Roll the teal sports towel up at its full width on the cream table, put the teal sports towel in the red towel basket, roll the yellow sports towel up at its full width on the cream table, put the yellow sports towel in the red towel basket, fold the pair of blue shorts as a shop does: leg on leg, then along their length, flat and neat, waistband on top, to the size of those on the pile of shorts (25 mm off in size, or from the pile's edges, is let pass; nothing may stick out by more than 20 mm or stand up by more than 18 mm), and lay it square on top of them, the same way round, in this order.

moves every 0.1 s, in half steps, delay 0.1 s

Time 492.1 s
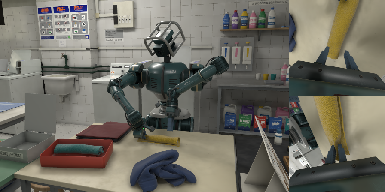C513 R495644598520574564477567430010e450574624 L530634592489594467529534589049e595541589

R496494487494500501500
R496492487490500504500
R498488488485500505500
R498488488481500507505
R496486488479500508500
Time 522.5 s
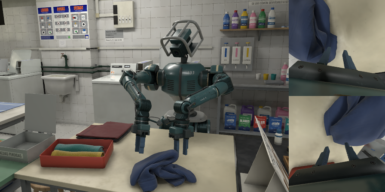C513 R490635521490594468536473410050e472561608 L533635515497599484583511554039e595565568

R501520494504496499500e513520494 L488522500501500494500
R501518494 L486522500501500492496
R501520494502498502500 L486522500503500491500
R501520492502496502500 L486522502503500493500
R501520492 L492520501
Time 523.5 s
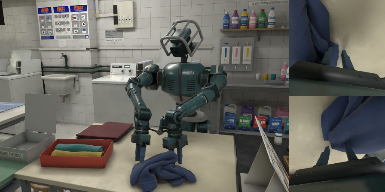C513 R491645518491595471539476411047e480571604 L529646515504599487584503554031e580575573

R497510496 L500512498
hold
hold
hold
hold
hold
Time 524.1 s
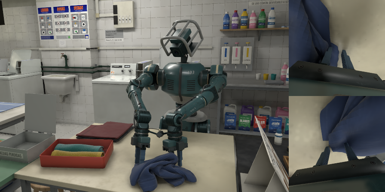C513 R490647517491595470539476411047e481573604 L529648515504599487584504554031e579577573

R500504500500500500493 L502504502500498498497
R500504500500500500488 L504506501500498498493
R498506502
R498506502500500500495 L504506501502500500496
R498504502 L504506501
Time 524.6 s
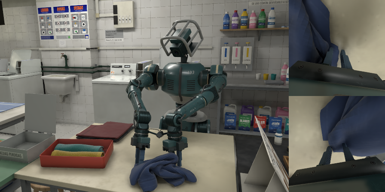C513 R490648517491595470539476411031e481573604 L529648515505599486584504555020e579577573

R498504502500500500494 L504506501502500498496
R498502502
R499502504502500500495 L502506502500500498496
L505506503
R498502502500500500494 L505506503502500500496
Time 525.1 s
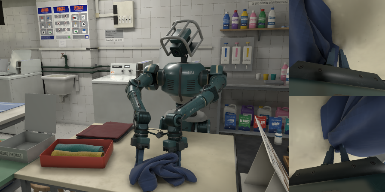C513 R490648518491595471539477411019e480573605 L529648515505599486584504555013e580577573

R498504502 L504506501
R496502503
R498502502
hold
hold
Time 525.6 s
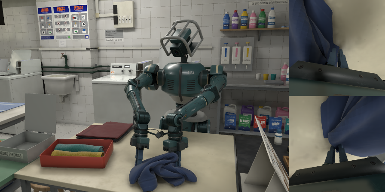C513 R490649519491595470539476411013e478573605 L530648515505599487584503555009e580577573

R500500500500500500495 L504506501500500498497
R500502500
hold
hold
L502508502
R498502502 L502508500502500500490
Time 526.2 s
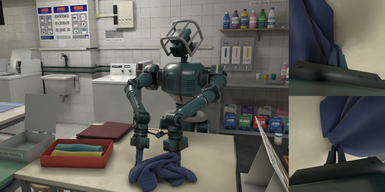C513 R490649519491595470539476411007e478573605 L530648515505599486584504555006e581576573

hold
hold
hold
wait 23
R500490502 L505504503
R501476504 L507498505
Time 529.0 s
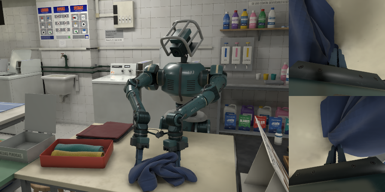C513 R490649519491595470539476411007e478572605 L530648515504599487584504555003e580577573

R501466506500502500495 L509492507
R501464508 L509484505
R500460514502506498500e485462507 L513472506500494502500
R499456520503510495500 L520466509501490504500e544460483
R498452525503514495500 L524460512499486506500
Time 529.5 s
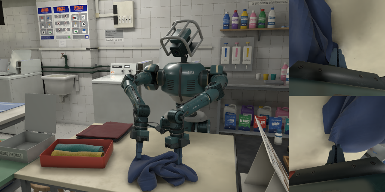C513 R489638522491595472535476409004e473563607 L533643517504599487582504558003e588570569

R498452525501514496500 L523462514501486508500
R498452525501514496500 L520460513501486508500
R500452524503514493500e482460515 L522462511501488506500
R500452524503514493500 L522462511499488506500
R500452524501514494500 L522462511501488506500
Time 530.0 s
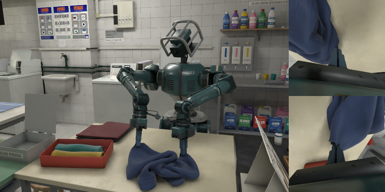C513 R489627528491596474524477406004e468555611 L538634520500599487575508566003e599563567

R498454525501514496500 L522462513501486506500
R498454525503514495500 L522462513501486506500
R501458528503514495500 L525458514499486506500
R502460534501514496500 L527454516499486504500e542460507
R500462536501514496500e482464527 L530452519498486502500e540460510
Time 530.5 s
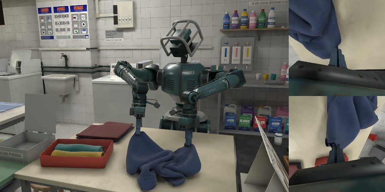C513 R488615535492597476511477403004e463547616 L544623523496599487566513574003e610556567

R498462537501512496500 L530452519498486502500
R500464536501512496500 L530452519498488502500
R502462536501514496500 L529452517498488502500
R500462536501514496500 L527452518498486502500
R500462536501514496500 L529452517499486504500
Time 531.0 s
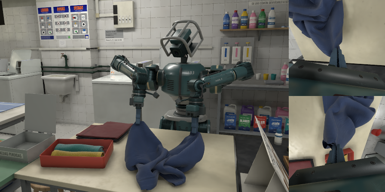C513 R488604546493597478497478403004e457538624 L553610529495599484555516582003e623546570

R500464536501514496500 L530452519499486504500
R500462536501514496500 L530452519498486502500e535470518
R502462538503512495500 L528452520500486502500e530468519
R500462538503512495500 L528452520500486502500
R500462536501512496500e491474530 L529452517498486502500
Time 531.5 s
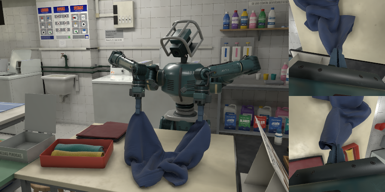C513 R488596554493598480486479403004e454533630 L560598533495598482545518588003e631540573

R501466532501512496500 L527454518498488502500
R502478522502508498500 L518470511498492502500
hold
hold
hold
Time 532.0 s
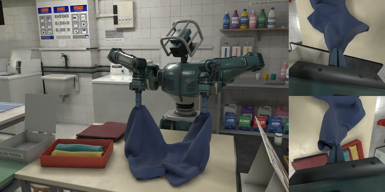C513 R488590560494598481479480404004e452529636 L564591536494598481538520590003e637536577

R500498500
hold
R500498500
L500500502
hold
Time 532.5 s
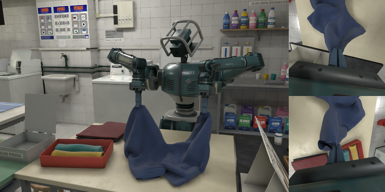C513 R488590560494598481479480404004e452529636 L564591536494598481538520590003e637536577

R500498500
hold
hold
hold
hold
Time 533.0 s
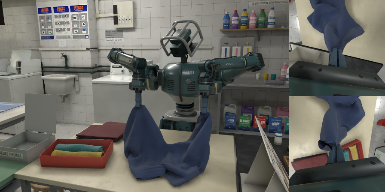C513 R488590560494598481479480404004e452529636 L564591536494598481538520590003e637536577

hold
hold
hold
hold
hold
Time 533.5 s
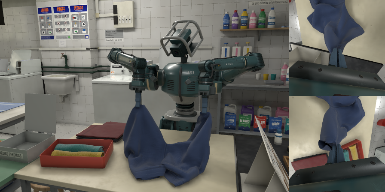C513 R488590560494598481479480404004e452529636 L564591536494598481538520590003e637536577

hold
hold
hold
hold
hold
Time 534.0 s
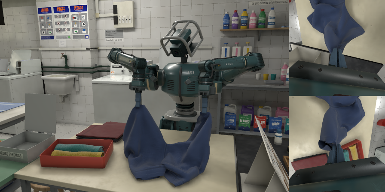C513 R488590560494598481479480404004e452529636 L564591536494598481538520590003e637536577

hold
hold
hold
hold
hold
hold
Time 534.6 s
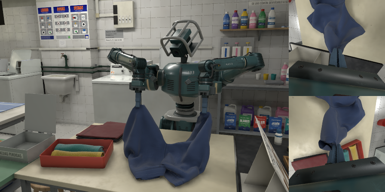C513 R488590560494598481479480404004e452529636 L564591536494598481538520590003e637536577

hold
R492474501490504502500 L505472495492498503500
R484448503480506503500 L513446490483496507500
R480432503477504506500 L516430489479494510500
R480434503479504506500e493476542 L516432489479496510500
R480434501479506506500 L516432487479496508500e526480524
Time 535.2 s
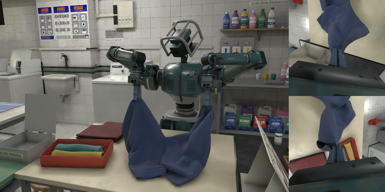C513 R485579560491595469477468408004e450526641 L567580535490595470534532588003e641534580

R480434501479506506500 L516432487479494508500e524480524
R480434503477504506500 L516430489479494510500e524482524
R480436501477504506500 L516432489479496510500
R480434501477504506500 L516432487477496508500
R480432501479504506500 L516432489479496508500
